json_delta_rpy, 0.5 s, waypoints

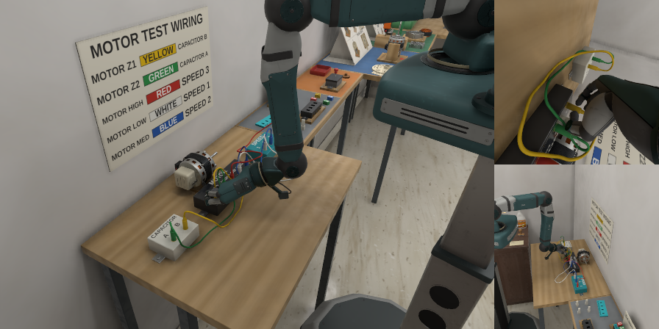R 468 316 896, 87 -1 -50, -1 100 -3, 7, tips 17 31 106, 18 63 108, 6 44 68. Camera -113 794 1492, 57 -60 -56, -72 -69 0

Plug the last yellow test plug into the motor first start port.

{"arm": {"position": {"x": -42.7, "y": -4.1, "z": 58.7}, "rotation": {"roll": 3.5, "pitch": 5.5, "yaw": -0.1}, "thumb": {"thumb_x": 0.0, "thumb_y": -1.2, "thumb_z": 0.2}, "index": {"index_x": 0.0, "index_y": 0.3, "index_z": 0.1}, "middle": {"middle_x": 0.0, "middle_y": -0.5, "middle_z": 6.2}}}
